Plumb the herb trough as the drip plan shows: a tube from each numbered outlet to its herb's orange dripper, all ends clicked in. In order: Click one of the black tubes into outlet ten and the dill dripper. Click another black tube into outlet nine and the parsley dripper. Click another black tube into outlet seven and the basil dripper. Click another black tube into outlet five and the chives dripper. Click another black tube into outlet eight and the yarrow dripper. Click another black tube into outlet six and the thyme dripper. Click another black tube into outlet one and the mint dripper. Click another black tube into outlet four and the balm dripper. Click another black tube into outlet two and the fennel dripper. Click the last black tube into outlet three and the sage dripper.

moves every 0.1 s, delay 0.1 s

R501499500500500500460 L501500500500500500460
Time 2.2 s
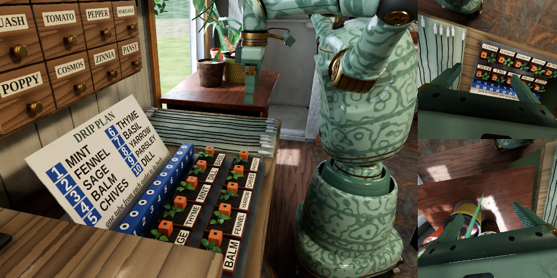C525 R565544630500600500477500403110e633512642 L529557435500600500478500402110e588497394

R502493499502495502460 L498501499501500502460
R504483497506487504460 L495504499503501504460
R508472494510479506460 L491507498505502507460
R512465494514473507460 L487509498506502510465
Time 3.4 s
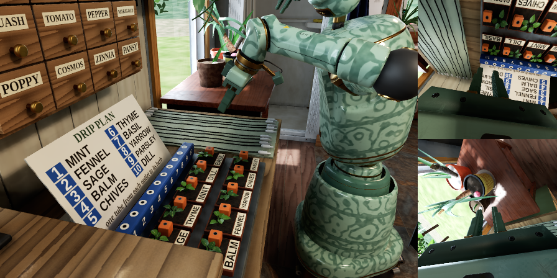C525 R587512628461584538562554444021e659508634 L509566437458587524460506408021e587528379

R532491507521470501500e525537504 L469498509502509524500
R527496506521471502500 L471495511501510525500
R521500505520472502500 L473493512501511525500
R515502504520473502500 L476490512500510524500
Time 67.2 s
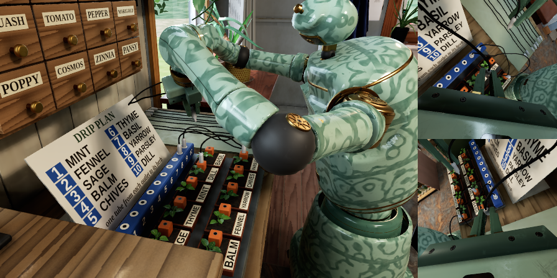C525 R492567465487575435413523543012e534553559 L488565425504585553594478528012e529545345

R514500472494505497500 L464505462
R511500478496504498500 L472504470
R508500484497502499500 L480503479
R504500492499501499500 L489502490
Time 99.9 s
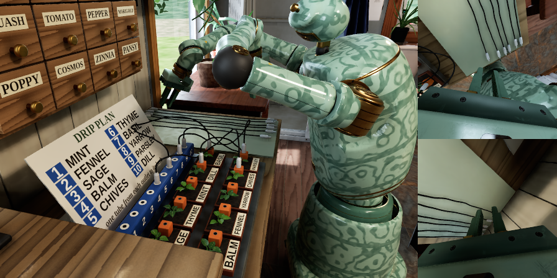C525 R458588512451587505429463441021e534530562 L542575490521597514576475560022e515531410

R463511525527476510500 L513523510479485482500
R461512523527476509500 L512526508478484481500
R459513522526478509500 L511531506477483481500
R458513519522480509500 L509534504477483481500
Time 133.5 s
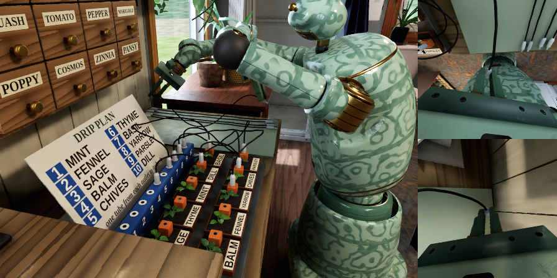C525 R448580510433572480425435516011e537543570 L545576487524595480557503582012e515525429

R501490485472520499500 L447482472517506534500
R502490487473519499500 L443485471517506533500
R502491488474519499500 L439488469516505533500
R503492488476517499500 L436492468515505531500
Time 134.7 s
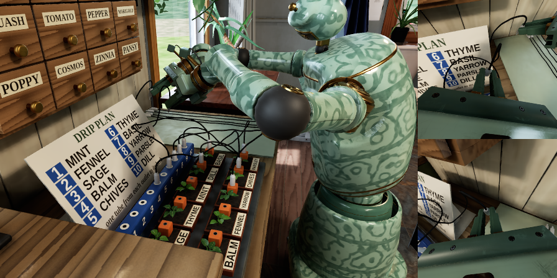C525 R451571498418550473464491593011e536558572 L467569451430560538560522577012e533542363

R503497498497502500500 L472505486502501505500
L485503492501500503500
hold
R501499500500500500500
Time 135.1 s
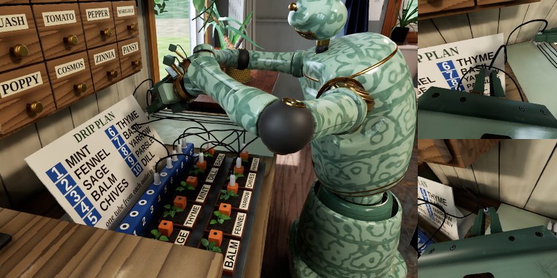C525 R452571497417549473465493594011e536558571 L459571448427556540560523577012e534545361

hold
hold
hold
hold
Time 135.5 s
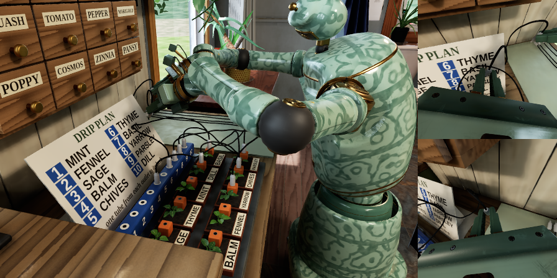C525 R452571497417549473465493594011e536558571 L459571448427556540560523577012e534545361

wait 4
B499502501
B494507504
B487516509
B480525515
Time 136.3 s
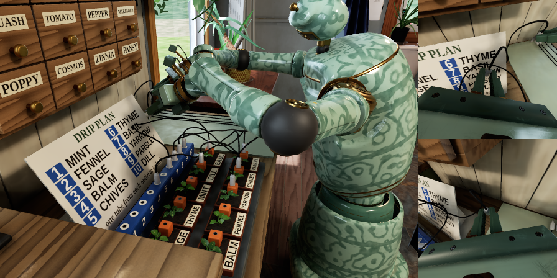C525 R452571494418549472465494593011e536558570 L460571444427556539559523577012e535545359

B475532518
B471537521
B468540523
L501499500 B466542525
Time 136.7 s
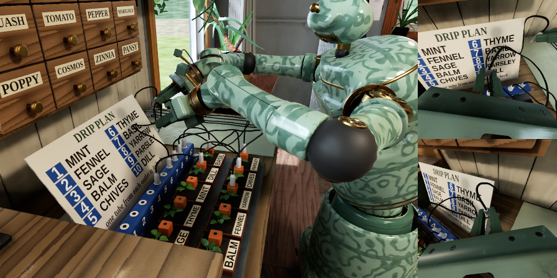C525 R460571468419549468459494591011e539558550 L471571419425556535555523581012e549545340

B466541525
B469538522
B474532518
B480525515
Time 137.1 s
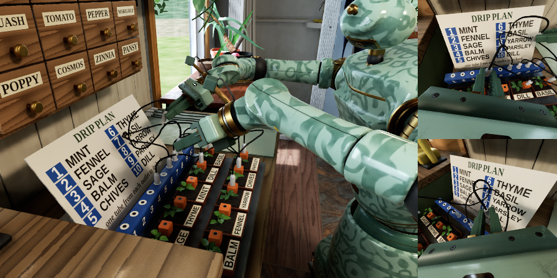C525 R472571436421549462454493588011e545558524 L486571389422555530549523584012e569545315

B486517510
B494508505
hold
hold
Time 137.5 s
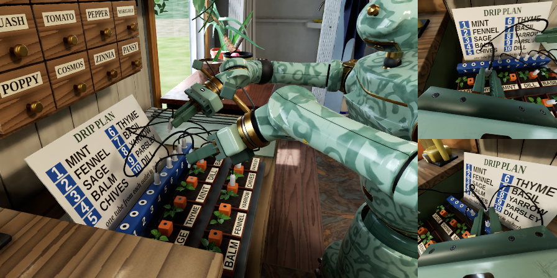C525 R476570426422549460451493587011e548558513 L492571378422555528547523585012e579545305

hold
hold
hold
hold
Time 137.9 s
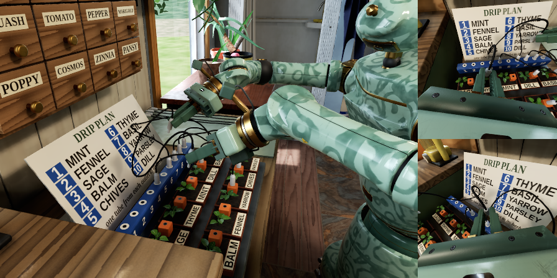C525 R476571426422549460451493587011e548558513 L491571378422556528547523585012e579545305

hold
hold
hold
hold
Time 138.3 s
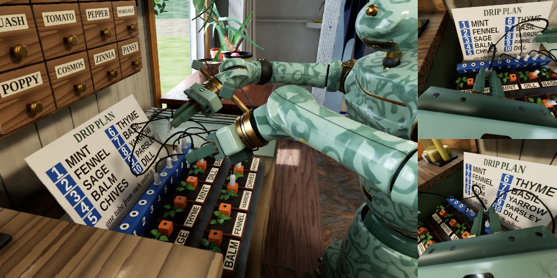C525 R476571426422549460451493587011e548558513 L491571379422556528547523585012e579545305

hold
R503504493501500497500 L501504501501500497500
R504509486502500493500 L501509503502500493500
R505515481504500487500 L500516504504501487500
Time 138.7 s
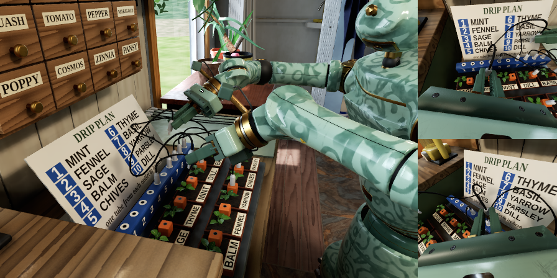C525 R477573423425553461451495587011e547557510 L491573379424559529548520586012e578545306

R506520481506500483500 L501522504506501483500
R507524484506500484500 L501525504506500484500
R506523488505500487500 L501524503505500487500
R503518494502500492500 L501519502503500492500
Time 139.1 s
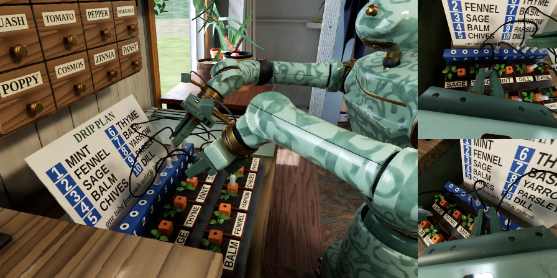C525 R479582416439571466450499587011e545555499 L491583381439572534551502586012e574547308

R501512497 L501513500
R501506500 L501506500
R501502500 L501502500
hold
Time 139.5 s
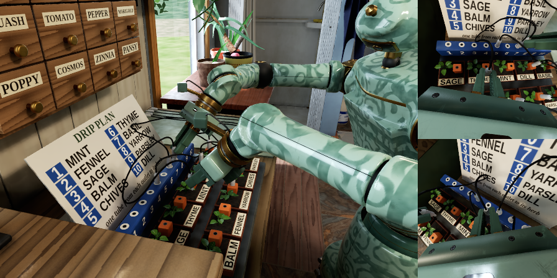C525 R479586416441573466450500587011e545557498 L491587381441573535551500586012e574548308

hold
hold
R497501497 L496501502501500503500
R492504494 L492503505502500505500
R487507491 L488507507503500506500
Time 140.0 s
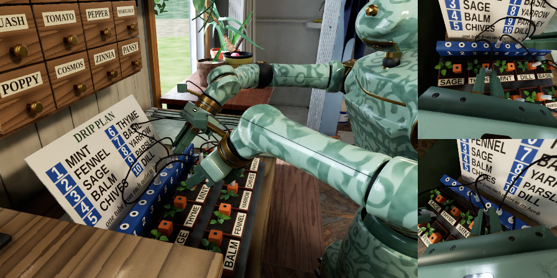C525 R478586415441573466450500587011e545557497 L491587381440572535551500586012e574549308

R485508491 L485509508503500506500
R488509492 L487510508502500504500
R492510495 L491510505
R497508498 L496510503e497503502
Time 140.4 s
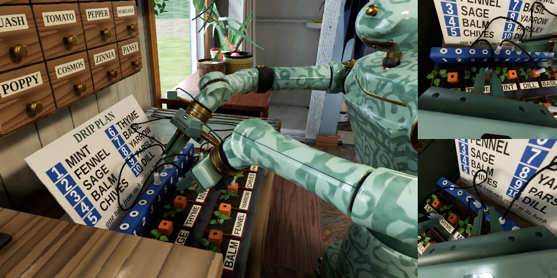C525 R472590412441573466450500587011e545559490 L485591384436566538551500586012e571552310

R500506499 L499508501e499501501
R500503500 L501504500
hold
R501500500
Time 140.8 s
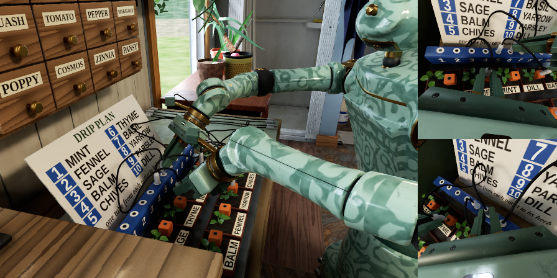C525 R471593411441573466450500587011e545561489 L484595385435566538551500586012e570553311

hold
hold
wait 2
R501500500
R501502500 L501501500
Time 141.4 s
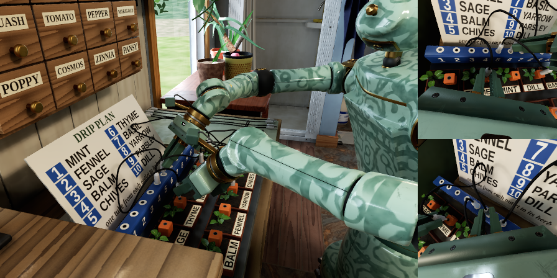C525 R471593411441573466450500587011e545561489 L484595385435566538551500586012e570553311

R500504500 L501503500
R500505500 L501505500
R501506500 L501506500
R501508500 L500506500
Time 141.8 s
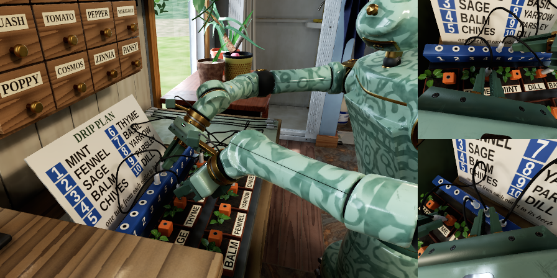C525 R471594411440572466450500587011e545562489 L484597385435566538551500586012e570554311

R501509500 L500507499
R500510500501500499500 L500508499
R500512500 L500509499
R500513500 L500510499
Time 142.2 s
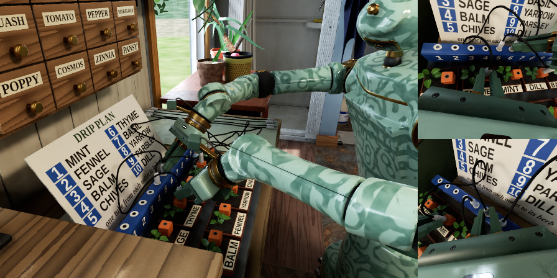C525 R471595411439572465450500587011e545563490 L484598385434565538551501586012e570555311

R500514499 L500512499
R500514499 L500513499
R500515500 L500514499
R500515500
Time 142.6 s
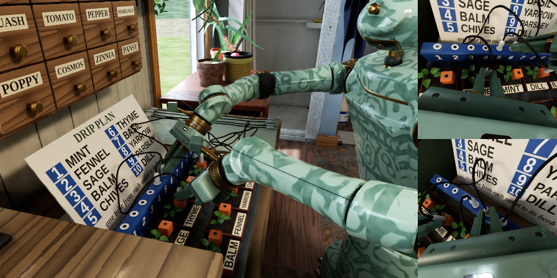C525 R471597411439571466451499587012e545564490 L485599385434564539551501586012e570556310

hold
hold
R500507500 L500505499
R500502500 L500501499
R500499500 L500498499
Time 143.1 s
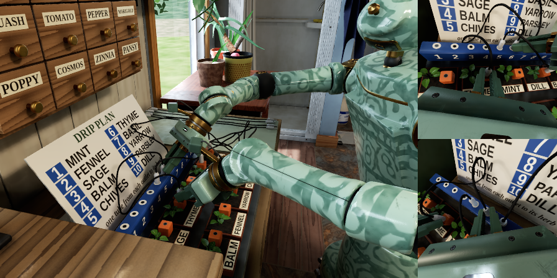C525 R471597411439572466450500587011e545564490 L484599385434565539551500586012e570556310

R500497500 L500497499
hold
hold
hold
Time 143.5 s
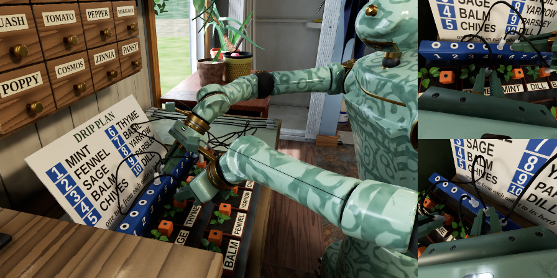C525 R471597411441573466450500587011e545563489 L484599385436566538551500586012e569556311

R501499500 L501499500500500500500
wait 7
R501499500500500500510 L501499500500500500510
L501499500500500500509
hold
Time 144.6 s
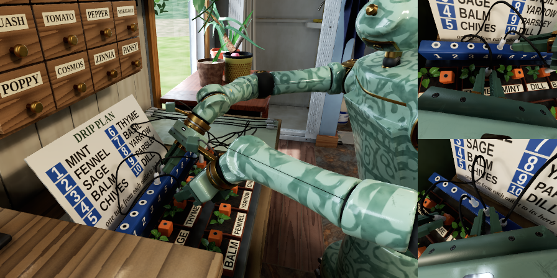C525 R471597411441573466451500587013e545563489 L484599385436567538551500586019e569556311

hold
R501498501 L501498500
R503490502 L504489497500500501500
R506478504 L508478495
R511466506501499501500 L512466494500500500500
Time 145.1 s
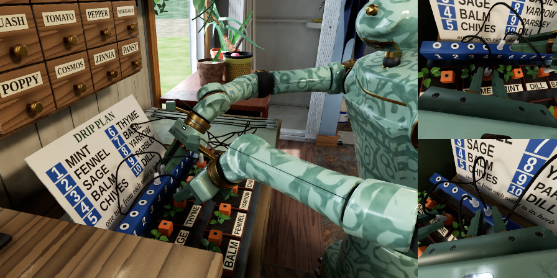C525 R472595411441573467451500587021e545562490 L485598385436566538551500586021e570555310

R514460510504496501500 L515459494499499498500
R515459514511489502500 L518459495498499493500
R515463516517483503500 L519463497497499489500
R513472516518483504500 L517472499497499489500
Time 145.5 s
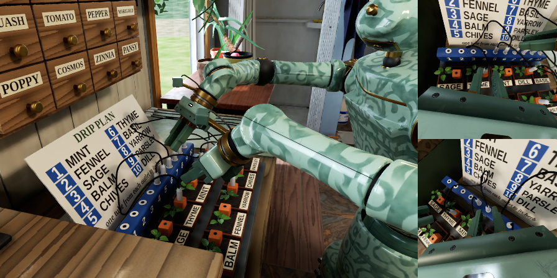C525 R477580415442574468445493583021e545551495 L490582382438569536550499587021e574549308

R510480516515486503500 L515481501497499491500e498480506
R507487514510490502500 L512488502497499493500
R506492511506494501500 L509492501498499496500
R504496506503497500500 L505496500
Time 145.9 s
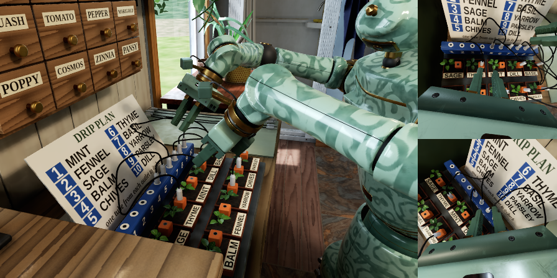C525 R481571422445579472430474566021e547542499 L497573381446578532548497588021e574541309

L503498500500500499500
hold
hold
hold
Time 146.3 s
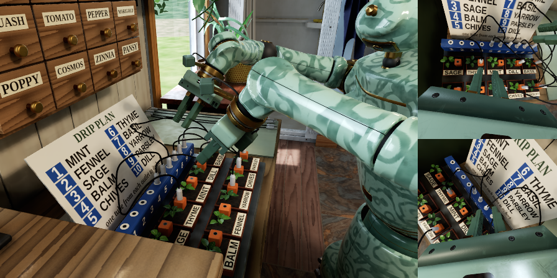C525 R482570423446579473428472563021e547541500 L498572382448579531548496588021e574540310

B501498499
B503494498
B505490496
B507486494
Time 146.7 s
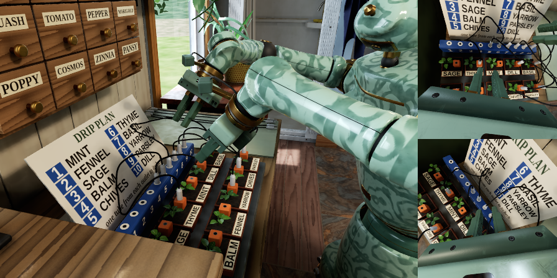C525 R481570425445579473428472564021e547541501 L497572384448579532548496588021e573540311

B509483493
B511480492
B512477491
B513473490
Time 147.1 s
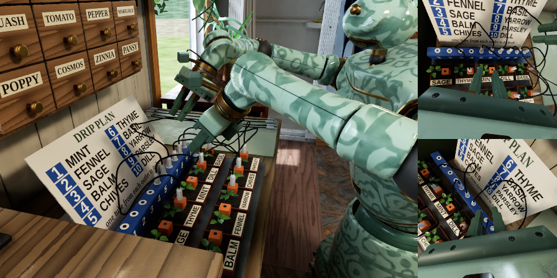C525 R477570439445579475430472566021e544541514 L491572397449579533550496586021e565540323

B514471489
L500499501 B516470488
B516469487
L500500500 B516469487
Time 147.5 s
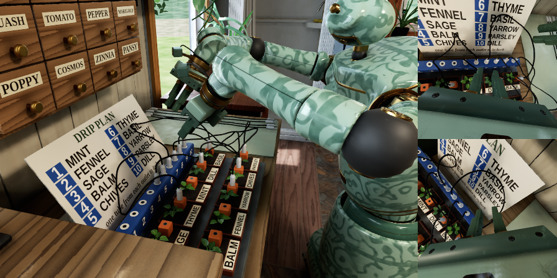C525 R471570458444579476432472568021e541541531 L484572416450579535553496585021e555540339

B516469487
B516469488
B515470488
B514471489
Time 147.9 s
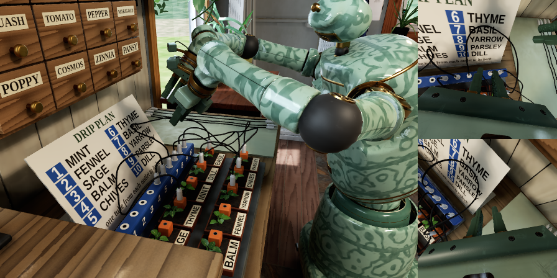C525 R467570476443579478434472570021e539541544 L478572433451579536556497583021e548540352

B514473490
B513476491
B511480491
B509483493
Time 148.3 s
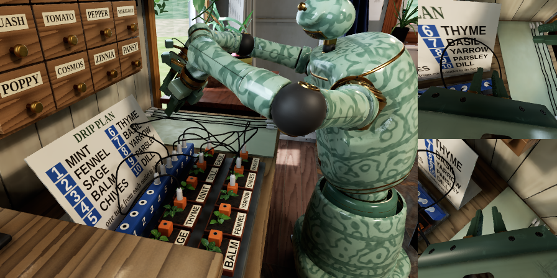C525 R462570495443579480437472572021e537541562 L472572451452579538558497581021e539540370

B507486494
B505490496
B503494498
hold
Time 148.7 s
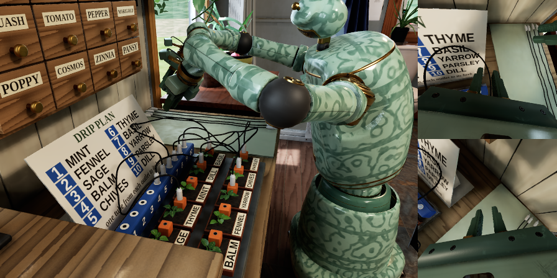C525 R461570502442579481438472573021e536541568 L471572458453579538559497580021e536540376

hold
R503500502502498500500 L513499505499500499500
R504502505504496500500 L527498512499500497500
R506503509507494501500 L542497519498499495500
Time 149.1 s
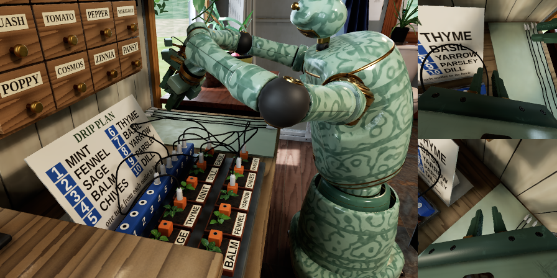C525 R461570502443580481436471571021e536540569 L474572460454580538559496580021e536539376

R506505512510491501500 L552498524496499493500
R505507515513487501500 L558500528495499491500
R503508517516485501500 L560501530495498489500e490478522
R500508520519482502500 L561503531494498487500
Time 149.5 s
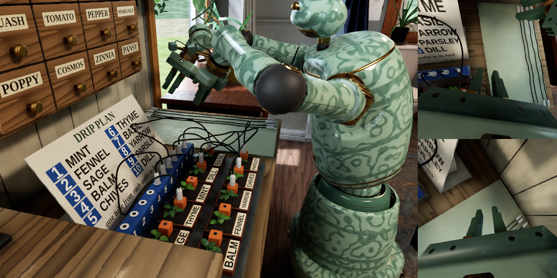C525 R464573508444582485427460555021e537539572 L496572470461586533557495582021e534534380

R498510522521480502500 L561504532492498485500
R494510524524478502500 L558506533491497483500
R492511524526476502500 L555507533491497482500
R490511524526475501500 L550509531491497481500
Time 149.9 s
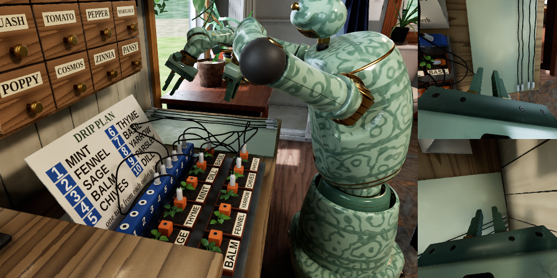C525 R461578518446584497416446509021e539536574 L523574484482597519551493586021e526524401

R488512524526475502500 L545510529491497481500
R487512524526475502500 L540511527491497481500
R486511523527475502500 L536512526491497480500
R484511523527475503500 L533513526491497480500
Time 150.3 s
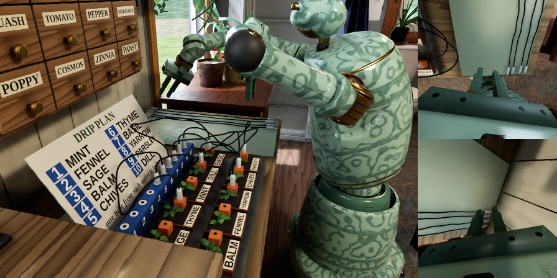C525 R457583528444582508421450464021e539535574 L539578494504600506545493589021e521523416

R483513523526475503500 L530514525491496480500
R482514523526475502500 L527516524491496480500
R480514523527475502500 L524518523491496479500
R477516524527475503500 L522522522490496477500
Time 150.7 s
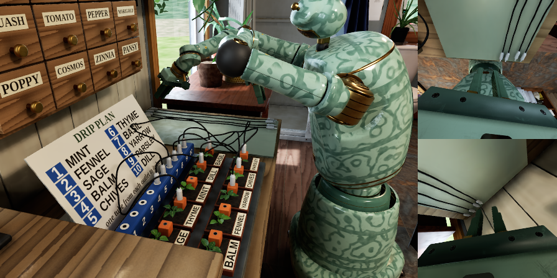C525 R448589539436575518448475419021e539536573 L552586505536593491537494593021e517534438

R476519524525477502500 L520525521489496477500
R475521523518483502500 L517529519489496477500
R475521520511490502500 L513531516490495479500
R481518514505495501500 L509527510493496485500
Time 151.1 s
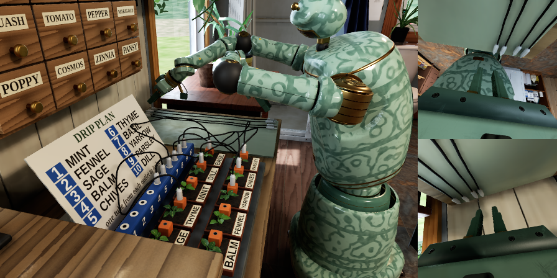C525 R438597548431569520470498405021e537541573 L559596512562576481531498595021e516546449

R489512507 L505519504497498493500
R495505502 L502510501
L501504500500500499500
L501501500
